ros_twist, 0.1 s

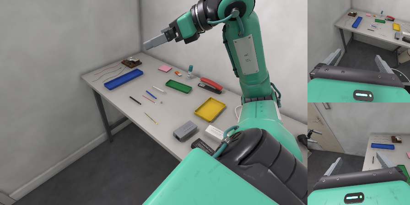R 439 -405 415, 82 28 -50, 33 -94 1, 110. L 667 91 279, 22 -81 -54, -97 -22 -7, 110. Camera 114 -61 573, 53 -53 -66, -71 -71 0

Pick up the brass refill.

right_twist: {linear: {x: 0.007, y: -0.003, z: -0.050}, angular: {x: -0.24, y: 0.01, z: 0.09}}
right_gripper: {position: 0.104}
left_twist: {linear: {x: 0.003, y: -0.014, z: 0.000}, angular: {x: 0.01, y: -0.11, z: -0.10}}
left_gripper: {position: 0.107}
